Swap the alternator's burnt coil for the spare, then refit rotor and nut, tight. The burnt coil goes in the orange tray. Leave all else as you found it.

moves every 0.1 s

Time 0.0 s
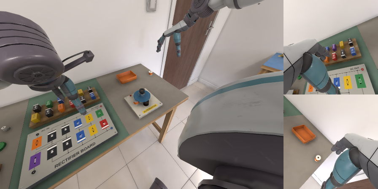C546 R537558408500600500421500561119t521486652i530630654m506630655e619461309 L427572313500600500579500438119t522514652i530370654m506370654e365518215 E447544

hold
B499499495
B498498483
B495497467
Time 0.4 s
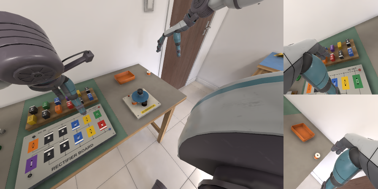C546 R537558408500600500421500561119t521486652i530630654m506630655e618461310 L427572313500600500579500438119t522514652i530370654m506370654e366518213 E447544

B493495451
B490493438
B489492429
B488492426
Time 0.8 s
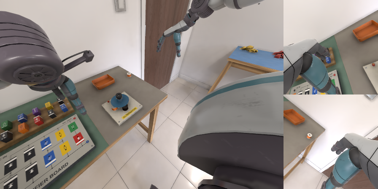C546 R537559408500600500421500561119t521486652i530630654m506630655e615461311 L427572313500600500579500438119t522514652i530370654m506370654e364518210 E447544

B489493427
B490493433
B491494442
B493495455
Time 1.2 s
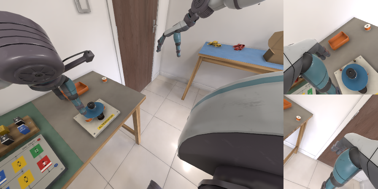C546 R537558408499600500421499561119t521486652i530630654m506630655e617461310 L427572313499600500579500438119t522514652i530370654m506370654e364518212 E447544

B496497471
hold
hold
hold
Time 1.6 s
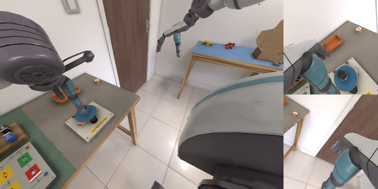C546 R537558408499600500421500561119t521486652i530630654m506630655e620461308 L427572313499600500579500438119t522514652i530370654m506370654e366518215 E447544

hold
hold
hold
E510498
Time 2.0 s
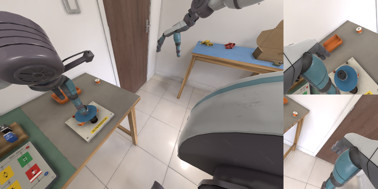C546 R537558408500600500421500561119t521486652i530630654m506630655e619461308 L427572313500600500579500438119t522514652i530370654m506370654e365518215 E447544

E535494
E569489
E597484
E609482
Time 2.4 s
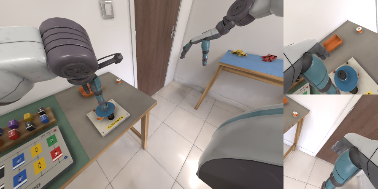C543 R583559389500600500440500580119t521486652i530630654m506630655e635462272 L452573328500600500559500419119t522514652i530370654m506370654e366519249 E463542

E598483
E568489
hold
hold
